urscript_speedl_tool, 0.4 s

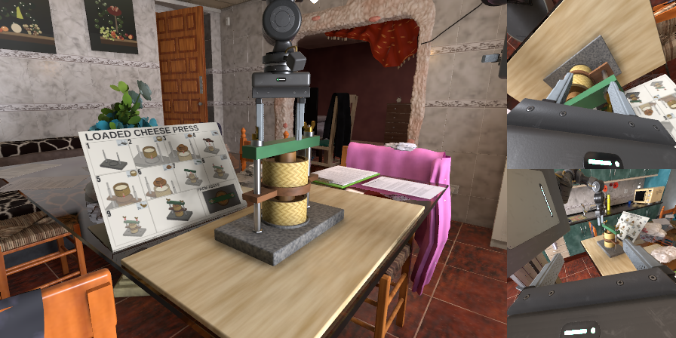R 733 -109 891, -87 10 -48, -49 -10 87, 110. L 53 69 604, 0 100 0, -100 0 -1, 66. Base. Camera 337, 0 23 97, 100 1 0

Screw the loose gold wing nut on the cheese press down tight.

speedl(in_tool([0.000, 0.000, 0.000, 0.00, 0.00, 0.00]), a=5) # right
rq_move(0) # right
speedl(in_tool([-0.069, 0.056, 0.000, 0.01, 0.01, -0.42]), a=5) # left
rq_move(102) # left
set_base([0.000, 0.000, 0.002])
